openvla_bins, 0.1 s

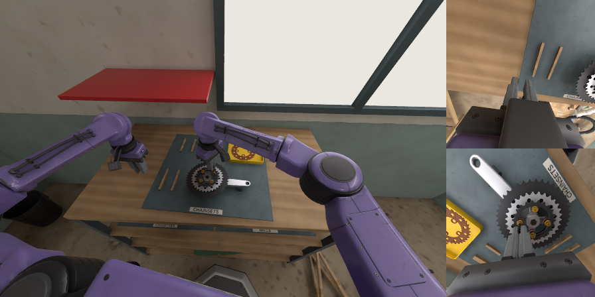R -49 72 612, 0 70 72, -64 55 -54, 4. L -320 81 582, 0 70 72, 100 6 -6, 16. Base. Head 13 46. Camera 597, 0 -70 -72

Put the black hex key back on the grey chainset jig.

128 126 126 128 128 128 0 128 128 128 128 128 128 43 128 128 128 128 128
